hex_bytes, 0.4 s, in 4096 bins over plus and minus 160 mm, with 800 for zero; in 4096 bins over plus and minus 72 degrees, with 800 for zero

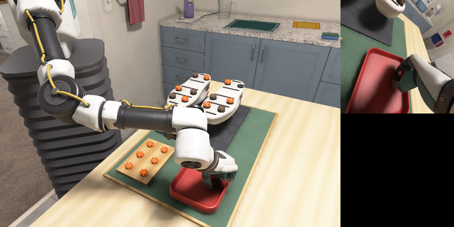R 106 556 474, 0 100 0, 78 0 63, 13, tips 14 27 124, 15 65 126, 7 45 62, -10 42 56, -22 41 51. Base. Camera 1445, -2 56 83, 100 4 0

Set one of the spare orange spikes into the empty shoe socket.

7FF7F86CC80D7FF8A7CEA80C7ED8017FF8318028007DC87F8067DE84E8017E6836800800800
